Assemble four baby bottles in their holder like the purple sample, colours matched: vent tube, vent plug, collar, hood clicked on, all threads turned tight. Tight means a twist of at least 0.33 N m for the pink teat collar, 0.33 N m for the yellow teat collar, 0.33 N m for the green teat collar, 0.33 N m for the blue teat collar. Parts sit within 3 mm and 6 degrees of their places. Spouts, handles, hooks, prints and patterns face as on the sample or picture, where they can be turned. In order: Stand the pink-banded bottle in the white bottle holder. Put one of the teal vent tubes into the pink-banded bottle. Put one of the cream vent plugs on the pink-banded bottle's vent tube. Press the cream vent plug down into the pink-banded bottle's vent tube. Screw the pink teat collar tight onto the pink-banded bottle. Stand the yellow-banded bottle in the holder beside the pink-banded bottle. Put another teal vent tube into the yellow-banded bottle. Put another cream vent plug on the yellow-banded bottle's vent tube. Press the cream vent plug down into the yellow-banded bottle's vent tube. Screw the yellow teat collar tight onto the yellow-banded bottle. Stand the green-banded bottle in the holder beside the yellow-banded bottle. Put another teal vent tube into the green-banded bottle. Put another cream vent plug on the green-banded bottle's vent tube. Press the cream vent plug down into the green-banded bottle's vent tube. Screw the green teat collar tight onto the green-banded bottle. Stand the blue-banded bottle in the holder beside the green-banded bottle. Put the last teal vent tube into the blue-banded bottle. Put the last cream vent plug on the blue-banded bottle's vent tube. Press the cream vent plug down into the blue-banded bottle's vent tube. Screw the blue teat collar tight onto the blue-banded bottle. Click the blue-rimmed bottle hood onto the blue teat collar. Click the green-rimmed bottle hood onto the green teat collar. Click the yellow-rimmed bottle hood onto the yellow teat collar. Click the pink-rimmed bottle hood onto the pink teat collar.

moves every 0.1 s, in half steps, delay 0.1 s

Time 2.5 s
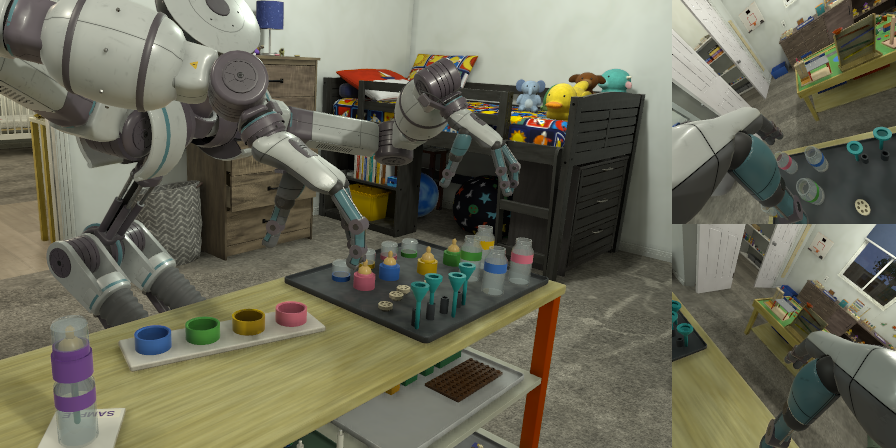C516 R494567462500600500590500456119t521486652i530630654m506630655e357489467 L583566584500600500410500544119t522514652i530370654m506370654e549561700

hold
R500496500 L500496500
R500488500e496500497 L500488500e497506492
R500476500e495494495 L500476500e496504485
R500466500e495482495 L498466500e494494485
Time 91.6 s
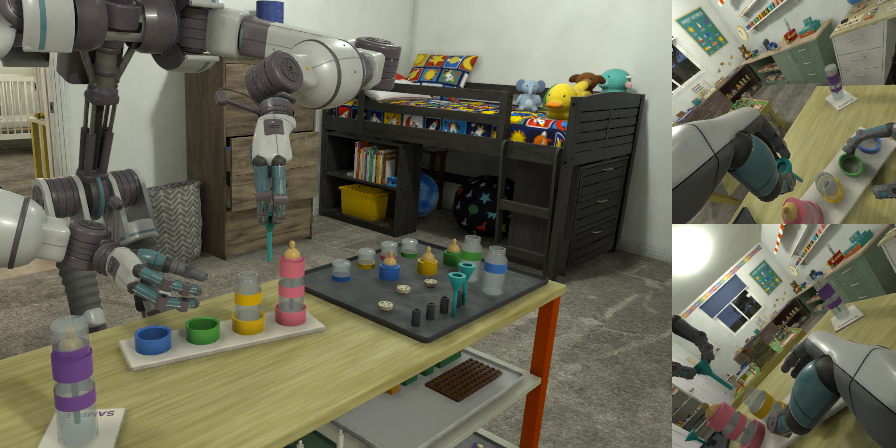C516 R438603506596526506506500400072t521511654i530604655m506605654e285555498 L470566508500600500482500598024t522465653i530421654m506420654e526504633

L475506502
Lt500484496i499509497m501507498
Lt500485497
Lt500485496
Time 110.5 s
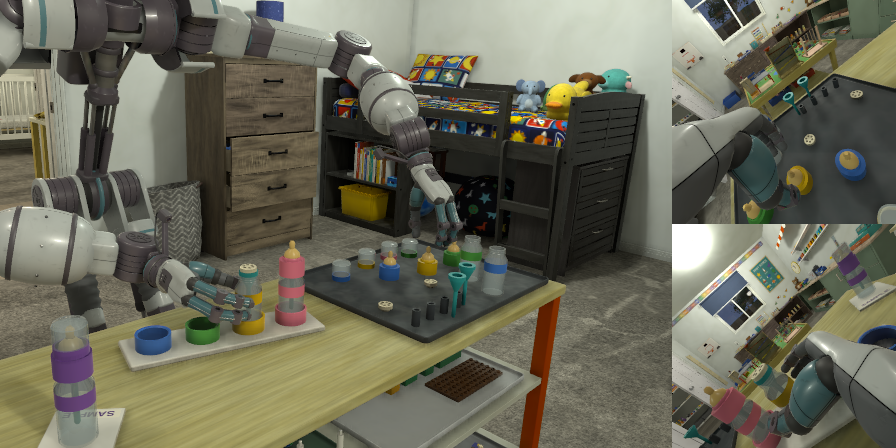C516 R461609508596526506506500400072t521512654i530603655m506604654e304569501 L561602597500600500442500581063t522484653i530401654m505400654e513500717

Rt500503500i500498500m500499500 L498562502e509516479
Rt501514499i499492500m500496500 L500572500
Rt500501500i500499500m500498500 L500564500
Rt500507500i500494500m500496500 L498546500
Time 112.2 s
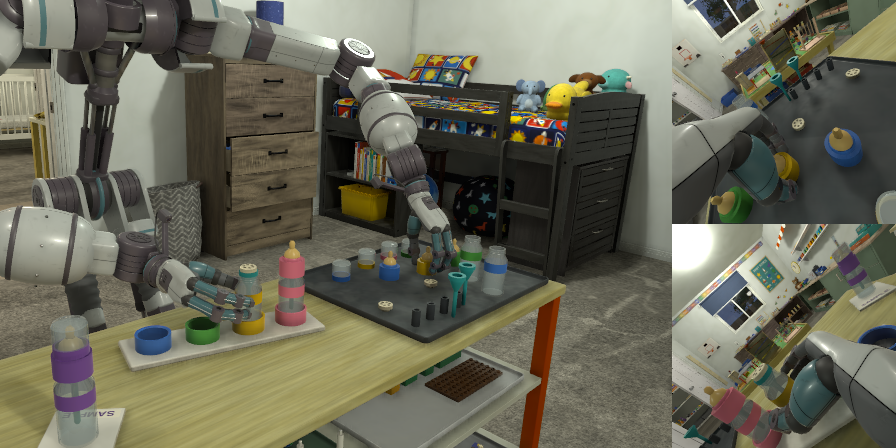C516 R461610508596526506506500400063t521516653i530599655m506600654e304569501 L561618597500600500442500581044t521475654i530411654m505411655e514505712

Lt500500499i500504500m501500500
Lt500494499i500503500m501502500
Lt501479496i500510498m501507498
Lt503466491i500518495m500511496
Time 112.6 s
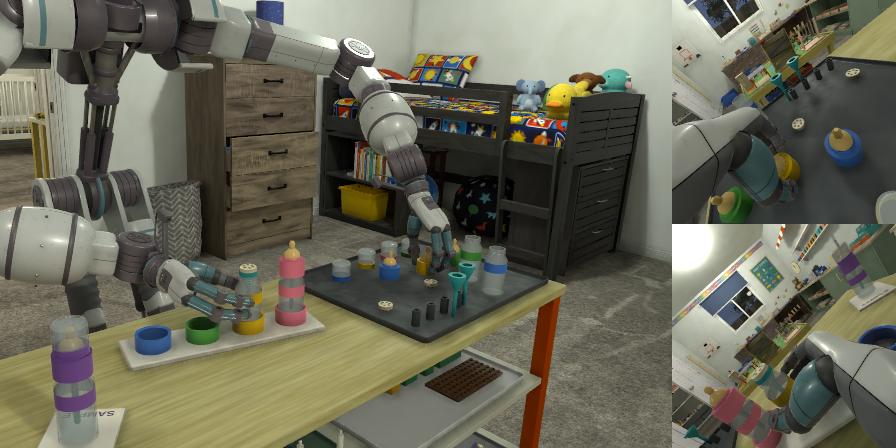C516 R461610508596526506506500400063t521516653i530599655m506600654e304569501 L561618597500600500442500581041t521474653i530413655m506412655e514505712

Lt504463489i500522493m500513495
L500498500t503470492i500519495m500513496
L500484500t502475494i499516496m500511497
L496466497
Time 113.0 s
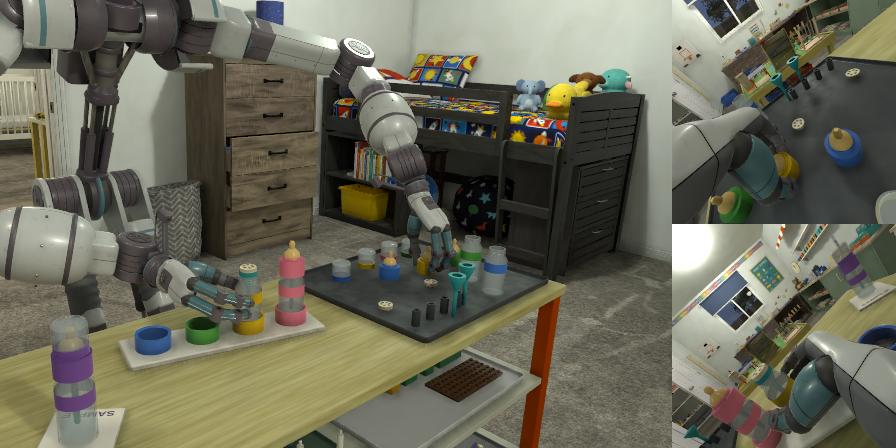C516 R461610508596526506506500400063t521516653i530599655m506600654e304569501 L561617597500600500442500581039t522472653i530414654m505412654e514505713

L484444488500498500500i499515496
L469430475
L450426458500496500500
L435432448500494500500t502470492i500518495m501512496e505488493
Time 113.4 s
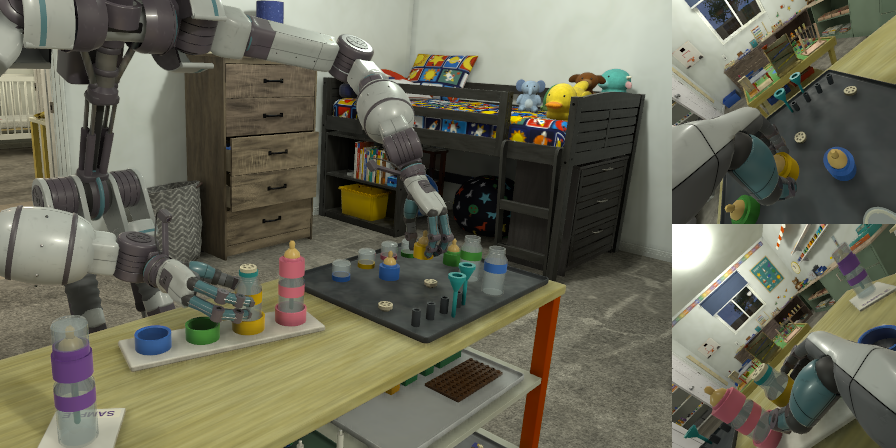C516 R461609508596526506506500400063t521516653i530599655m506600654e304569501 L557605594500600500441500581039t522473653i530414654m505412655e513502715

L424442440500492500500t503467490i499520494m501513496
L420448438500492500500t503464488i499522493m501515495
L416458437502494502500
L416460435502494502500t503464489
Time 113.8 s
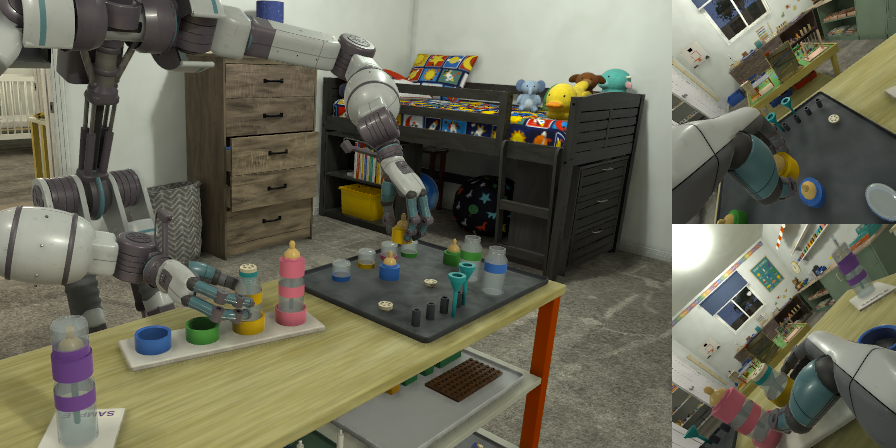C516 R461610508596526506506500400063t521516653i530599655m506600654e304568502 L540593581500600500436501577038t522472653i530414654m505412655e515501712

L415464435500494500500e522514445
L413468435500494500500e523516437
L411472434500494500500e525518429
L411474434500494500500e524522421
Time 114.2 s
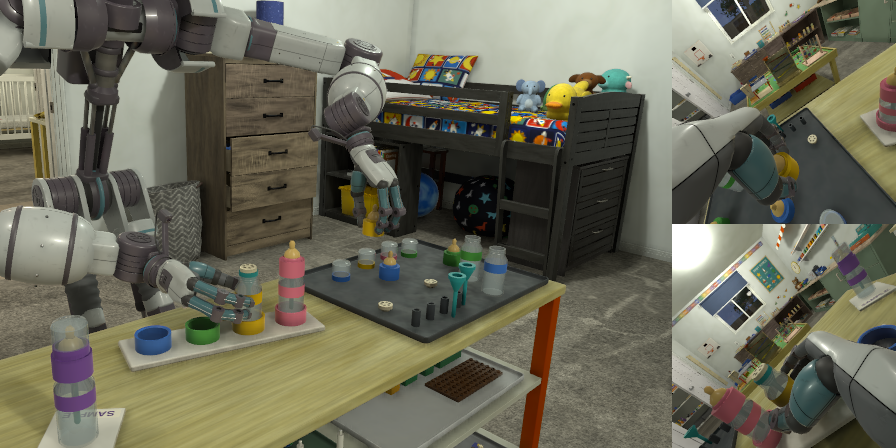C516 R461610508596526506506500400063t521516653i530599655m506600654e304569501 L519585566500600500432500574038t522472653i530414654m505413654e521506698

L413474435500494500500e521524412
L411476434502492500500e520526404
L411476432500492500500e517526395
L411476432500494500500e512526391
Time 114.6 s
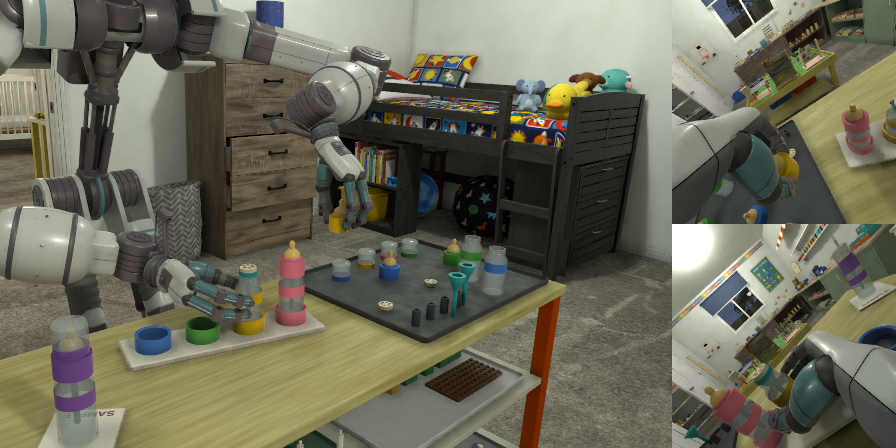C516 R461609508596526506506500400063t521516653i530599655m506600654e304569501 L503580554500600500429500570038t522472653i530414654m505413654e524510683

L411476432502494500500e507526384
L413476429502494500500e500524377
L416484427500494500500e494524374
L418488423500494500500e487524371
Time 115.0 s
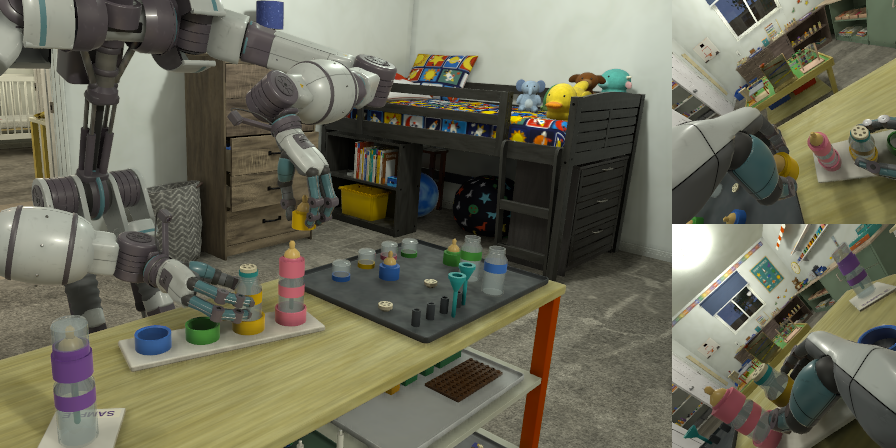C516 R461610508596526506506500400063t521516653i530599655m506600654e304569501 L482575537500600500425500566038t522472653i530414654m505413654e526516652

L423500418500494500500e477526369
L432510411500494500500e468528374
L442524411500494500500e464528388
L454530416500496500500e464528404
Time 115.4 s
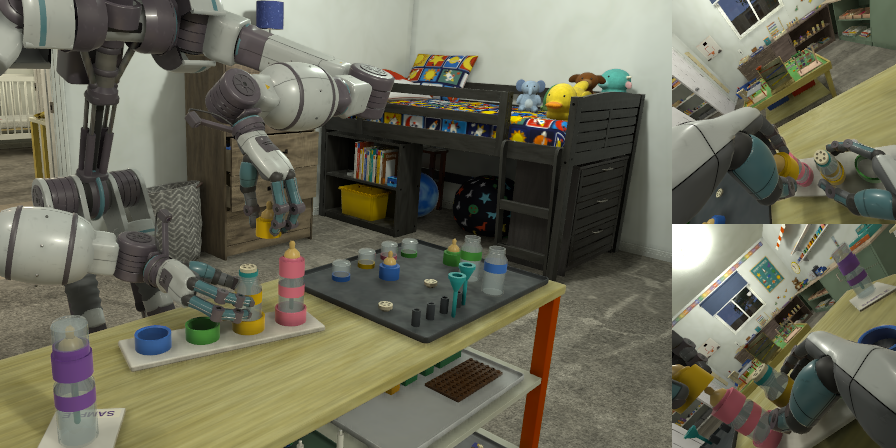C516 R461610508596526506506500400063t521516653i530599655m506600654e304569501 L468577519500600500422499562038t522472653i530414654m505413654e520522626

L469526435e470520431
L482520457e480514459
L493508479
Lt502467490i500520494m501514495
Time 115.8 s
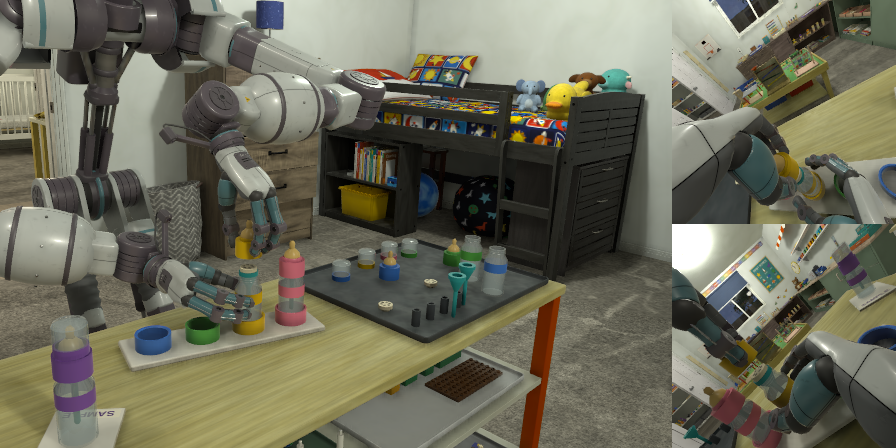C516 R461610508596526506506500400063t521516653i530599655m506600654e304569501 L463581508500600501421499562038t522472653i530414654m505413654e515525615

Lt501474493i500516496m501511496
Lt501475494m501511497
Rt500503500i500498500m500498500 L500504500
Rt500506500i500495500m500495500 L500516500i499515496
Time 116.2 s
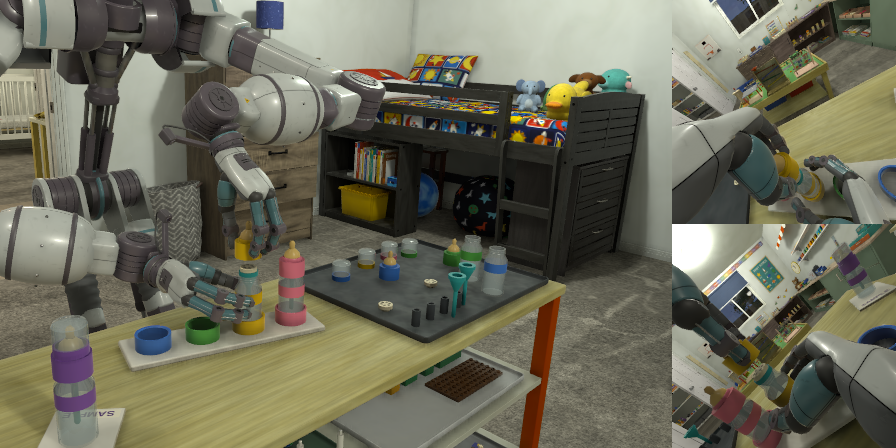C516 R461610508596526506506500400062t521517653i530599655m506599654e304569501 L463582508500600500421500562039t521473653i530414654m506413655e515525615

L500530500
Rt500505500i500495500m500495500 L500536502
Rt500504500i500495500m500495500 L502536500
Rt500504500i500495500m500495500 L502532500e496510501
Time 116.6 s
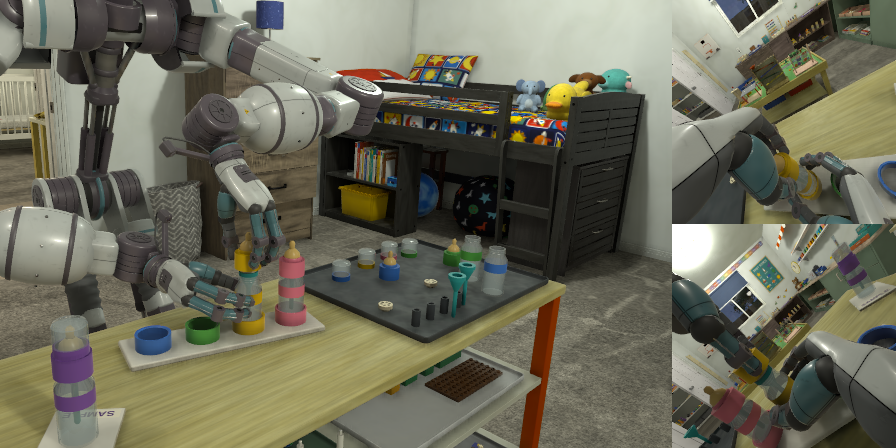C516 R461610508596526506506500400050t522523653i530593655m506593654e304569501 L463588508500600500421500562039t521473653i530414654m506413655e514529616

Rt500504500i500495500m500495500 L500528502500502500500e500504502
Rt500500499i500499500m499500500 L498514502498520500500e510492518
Rt501513497i500492498m500496498 L498504502498544500500e521478535
Rt502527494i500483496m500492498 L499504504500572500500t502470492i500517496m501512496
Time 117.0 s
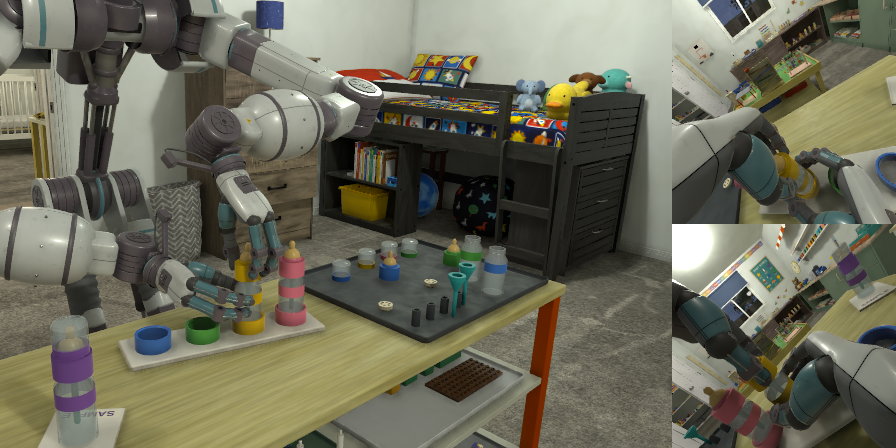C516 R461610507596526506506500400046t522524653i530590655m505591654e304568501 L463592508501600500432501573039t521473653i530414654m505413655e516527620

Rt503536490i500477494m501488497 L499504504502592502500t503467490i500519494m501513495e539450564
L501504506500596502500t503463488i499522493m501514495
Rt503535490i499475494m501487497 L501504506499594504500i499521494e530436545
L501504504499584504500
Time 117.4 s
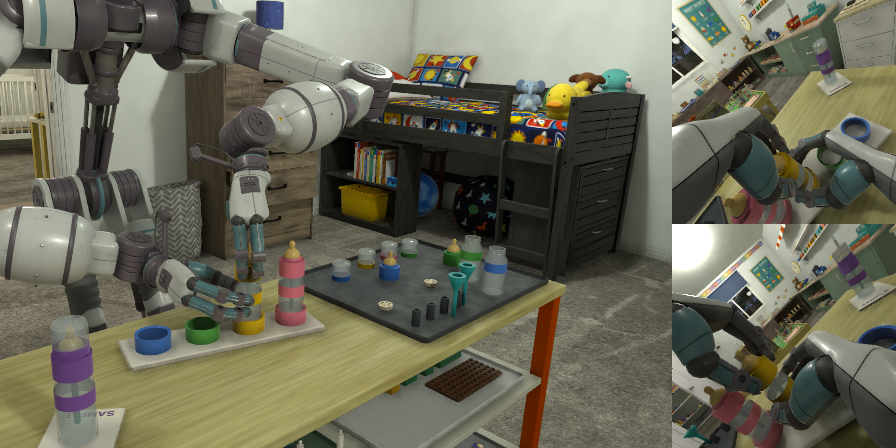C516 R461610508596526506506500400043t522527653i530589654m506590654e304568501 L462592509502600501492500600038t522472653i530415654m506413654e523516630

Rm500487496 L501504504499572504500t503464489
L501504504499566504500e510432485
L504504503501562504500e506422471
L504504501502558502500
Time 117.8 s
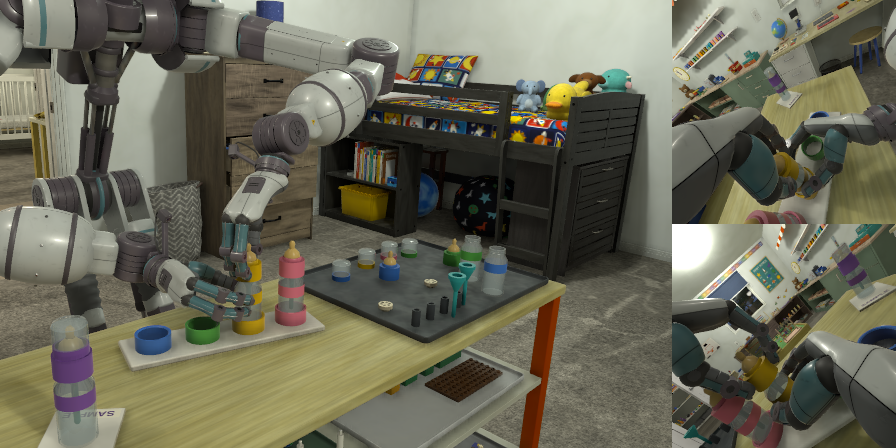C516 R461610508596526506506500400042t522526653i529589655m506589654e304569501 L463592510501600500541500591038t522472653i530414654m506413654e525501628

L504504501500554502500
L504504503500552502500e495498481
L504504503502554502500
L502504500502560500500
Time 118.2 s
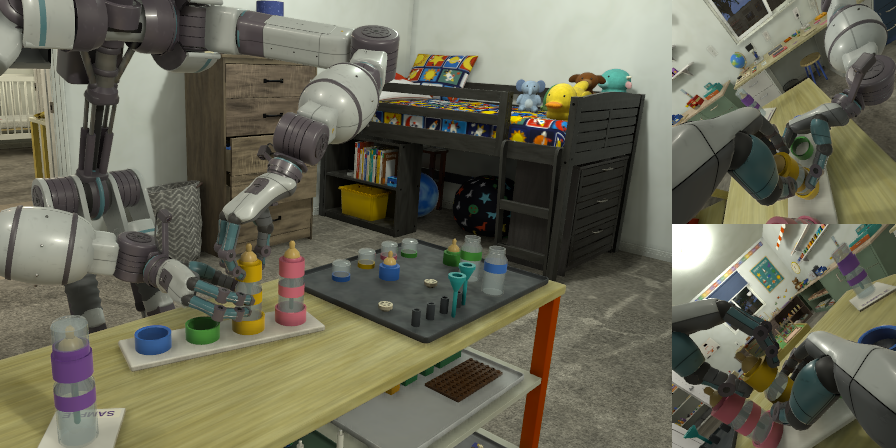C516 R461609508596526506506500400042t522526653i529589655m505589654e304569501 L463592510501600499569500572038t522472653i530414654m506413654e525498625

L502504500502566500500e485544467
L504504501502576500500
L504504501502590500500e470530431
L504504499502600500500
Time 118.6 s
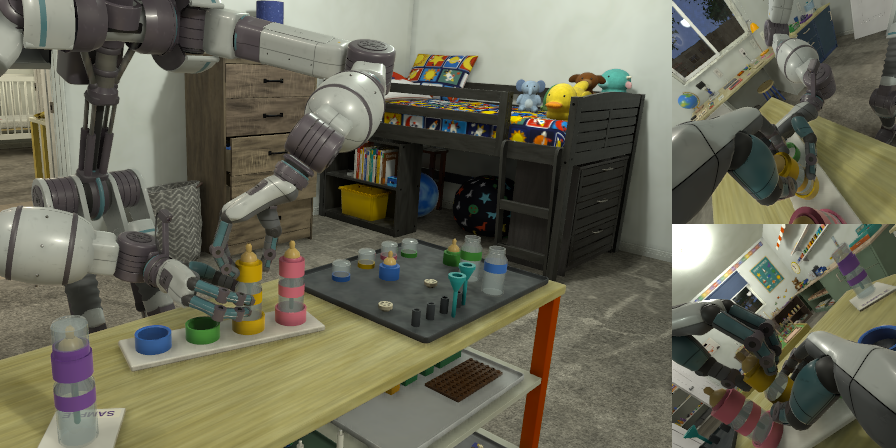C516 R461610508596526506506500400042t522526653i529589655m505589654e304569501 L464592511500600499596500529038t522472653i530414654m506413654e522506619

L504504499502604500500e452508402
L504504499502604500500
L505504497502604498500e446488399
L503504496502604498500
